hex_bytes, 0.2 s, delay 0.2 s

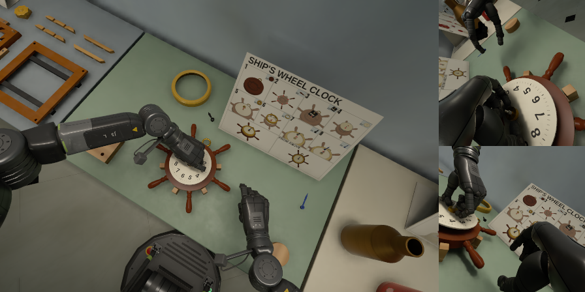R 108 692 71, -9 87 48, 2 -48 87, 30, tips 14 16 125, 15 77 125, 6 43 74, -10 40 66, -22 39 59. L -53 727 182, 1 100 -1, -87 1 49, 16, tips 17 -25 107, 17 -68 108, 6 -44 74, -10 -40 66, -21 -39 59. Base. Camera 788, 6 95 32, 100 -6 0

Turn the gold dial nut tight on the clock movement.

800800800800800800B178008008008008008008008008008008008008008008008047FE80280A80B82CEC080080080080981C802800800800800800800800800800800800800
